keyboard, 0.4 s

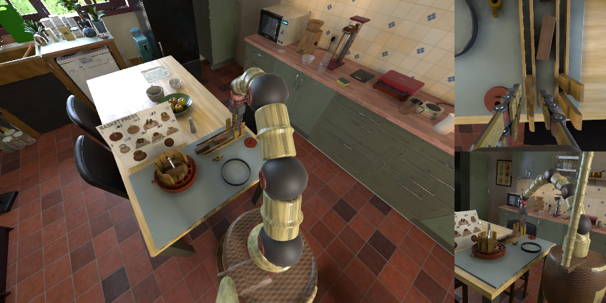R 60 757 730, 0 100 -1, -58 1 82, 30. Base. Camera 911, 0 83 56, 100 0 0

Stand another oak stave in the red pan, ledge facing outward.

> d1 f16 w1 q1 x15
